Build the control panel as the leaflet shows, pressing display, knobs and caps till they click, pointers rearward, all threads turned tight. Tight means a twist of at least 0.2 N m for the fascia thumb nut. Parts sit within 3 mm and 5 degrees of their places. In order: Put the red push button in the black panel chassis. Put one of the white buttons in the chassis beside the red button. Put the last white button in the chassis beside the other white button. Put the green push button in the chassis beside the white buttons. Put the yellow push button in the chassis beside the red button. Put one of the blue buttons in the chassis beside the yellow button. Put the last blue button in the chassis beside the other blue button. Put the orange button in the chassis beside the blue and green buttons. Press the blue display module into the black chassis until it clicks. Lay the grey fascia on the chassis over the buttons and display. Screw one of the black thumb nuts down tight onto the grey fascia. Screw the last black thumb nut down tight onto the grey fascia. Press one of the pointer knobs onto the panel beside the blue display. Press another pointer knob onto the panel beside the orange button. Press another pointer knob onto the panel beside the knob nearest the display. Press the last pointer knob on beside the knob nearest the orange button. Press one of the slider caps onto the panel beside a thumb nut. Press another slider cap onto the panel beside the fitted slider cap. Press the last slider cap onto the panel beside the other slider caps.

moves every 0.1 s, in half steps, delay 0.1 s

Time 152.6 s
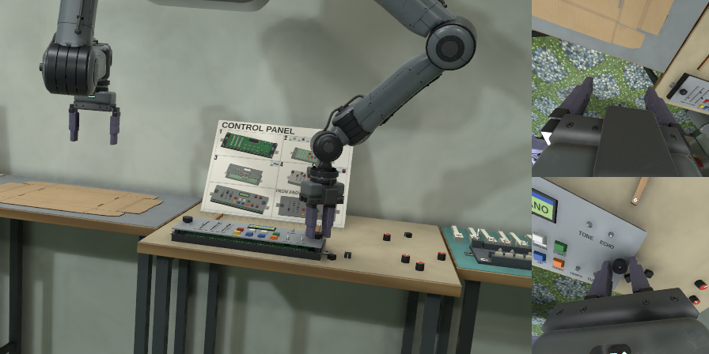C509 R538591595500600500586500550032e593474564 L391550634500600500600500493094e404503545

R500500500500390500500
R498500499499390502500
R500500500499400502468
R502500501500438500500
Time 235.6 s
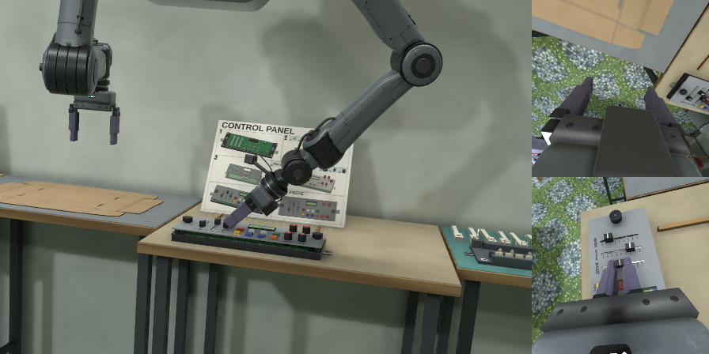C509 R483589605431571514520500598014e583484591 L391550634500600500600500493094e404503545

R501504498498500499511
hold
hold
hold
hold
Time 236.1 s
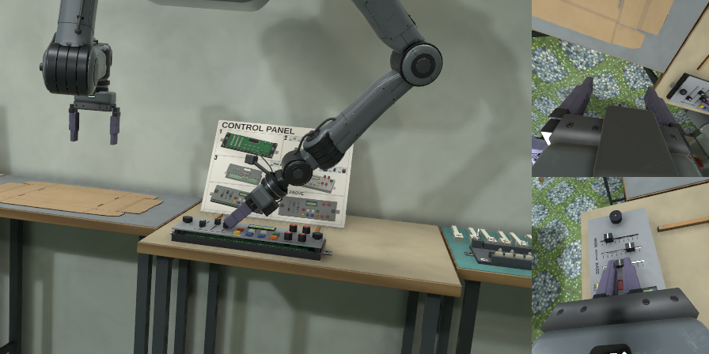C509 R483589605430570514520500598014e583484591 L391550634500600500600500493094e404503545

hold
hold
hold
R500478500
R500454500
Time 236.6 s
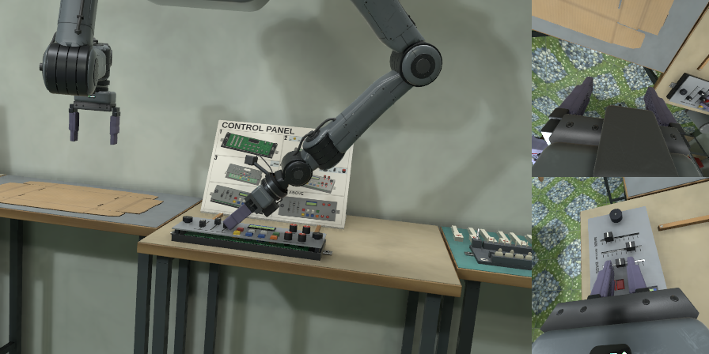C509 R483590605431571513519501598025e583484591 L391550634500600500600500493094e404503545

R504440501499500497500
R505428496500500493540
R512410486497500483540
R522400474494500469540
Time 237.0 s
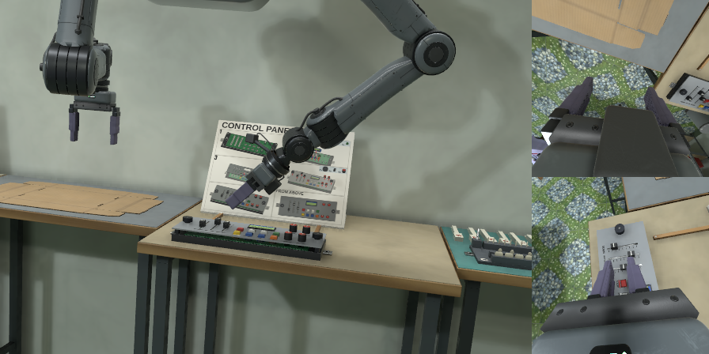C509 R484574604434574513520500598025e589477590 L391550634500600500600500493094e404503545

R535412459491498453540
R543430447486498442540e501480537
R538456458489500449537e479502563
R527484475494500462500e463520569
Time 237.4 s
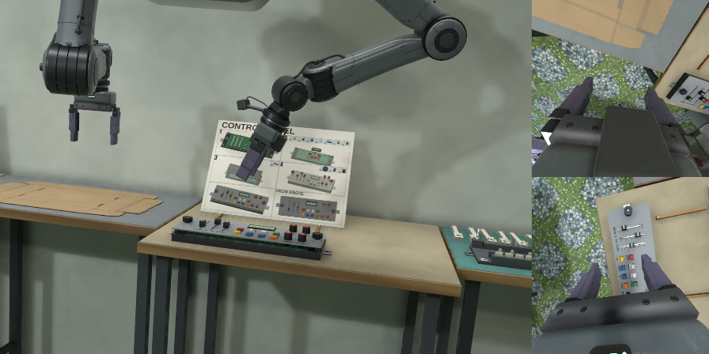C509 R491557596460591507519501598071e595468592 L391550634500600500600500493094e404503545

R521498476493500471500e448528574
R520502475493500474500e431536581
R522504478495500472500e410546587
R521512483496500473500e398546581
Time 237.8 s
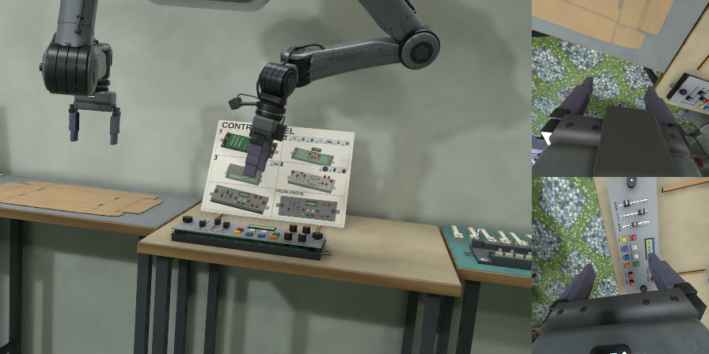C509 R497555589485599502519501598094e585473607 L391550634500600500600500493094e404503545

R519524486495500475500e397536571
R514524490496500481500e425524546
Re462510520
hold
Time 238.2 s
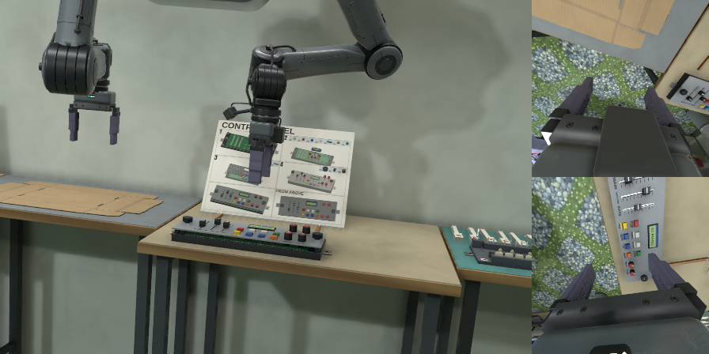C509 R500558587499600500519500598094e567480621 L391550634500600500600500493094e404503545

R503502499
hold
hold
hold
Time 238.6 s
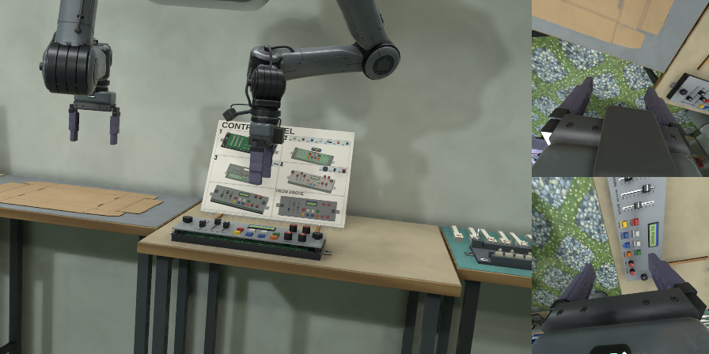C509 R500558587500600500519500598094e565481621 L391550634500600500600500493094e404503545

hold
hold
hold
hold
